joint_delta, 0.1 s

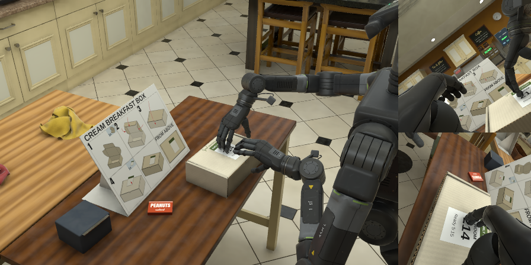R joints 64 34 -63 89 81 -69 -25, 496 -86 103, -5 -5 -100, 31 95 -7, 96, tips 15 -12 123, 21 106 124, 8 102 126, -13 107 122, -28 103 103. L joints 6 28 -55 141 -54 -69 60, 378 81 174, 77 -5 -64, -64 4 -77, 70, tips 15 -4 124, 21 -89 125, 4 -89 125, -13 -90 122, -28 -92 108. Torso joints 292. Base. Camera -72 1112 969, 44 -72 -53, -86 -52 -1

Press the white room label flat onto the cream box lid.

R515475501423510487454500t500500500i500500500m497506500r500500500l500501499 L501500501500502500499500t500500500i500500500m500500500r500500500l500500500 B500500500
